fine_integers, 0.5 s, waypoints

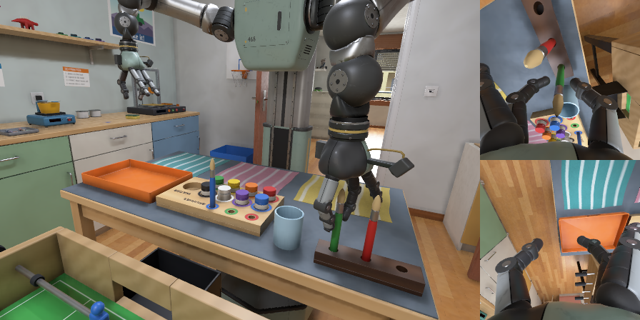R 479 -338 270, 1 1 -100, -15 99 1, 56, tips 0 -38 145, 23 99 132, 0 36 147, -23 99 132. L 579 446 94, -5 2 -100, 96 -26 -5, 32, tips 0 26 145, 23 -102 129, 0 -24 147, -23 -102 129. Base. Camera 1013 542 318, -77 -56 -29, -59 80 2
47909,-33813,27032,-2391,31252,111,5574,0,-3756,14505,2303,9942,13200,0,3588,14667,-2303,9945,13197,57891,44624,9364,-24604,-18837,387,3208,0,2576,14486,2303,-10232,12920,0,-2402,14659,-2303,-10229,12908,0,0,0

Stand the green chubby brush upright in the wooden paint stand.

47901,-33812,27032,-2392,31248,104,5625,0,-3815,14505,2303,10331,12813,0,3623,14671,-2303,10333,12812,57888,44628,9371,-24596,-18832,377,1445,0,1661,14483,2303,-10239,12912,0,-1460,14661,-2303,-10255,12885,-12,-4,1
